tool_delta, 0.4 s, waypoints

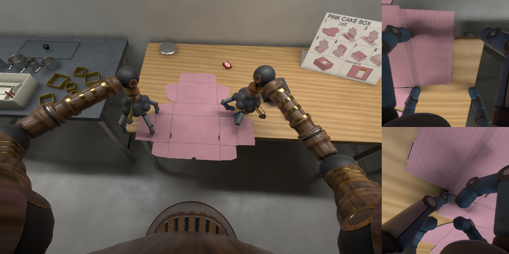R 238 797 544, -18 98 1, -94 -17 30, 10, tips 0 5 176, 34 0 132, 0 34 132, -34 0 132. L -254 787 503, -6 100 -5, -74 -7 -67, 167, tips 0 93 179, 93 0 179, 4 -94 178, -93 0 179. Base. Camera 811, 0 86 51, 100 0 0

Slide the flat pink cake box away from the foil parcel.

R509508466500500503516t500484508i500500501m500499501r500500500 L502484476497500501490t500500501i500500500m496510502r500500500 B500500500
